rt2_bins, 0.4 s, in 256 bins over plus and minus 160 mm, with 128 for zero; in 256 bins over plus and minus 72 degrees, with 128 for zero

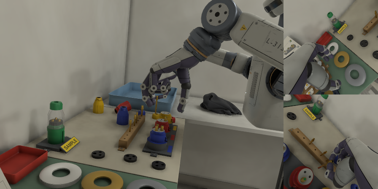R 488 -38 940, 6 2 -100, 97 25 7, 0, tips 18 35 106, 19 55 108, 7 43 65, -9 41 57, -21 39 52. L 415 385 1034, 0 0 -100, -97 26 0, 60, tips 15 -9 125, 24 -84 126, 6 -84 126, -10 -40 66, -22 -39 59. Camera 374 938 1171, 17 -96 -21, -98 -20 9

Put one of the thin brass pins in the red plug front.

0 120 128 127 128 128 128 254 128 128 128 128 128 128 128 129 127 128 130 127 128 129 127 128 128 128 128 128 128 97 128 128 128 128 128 128 128 128 128 128 128 128 128 128 128
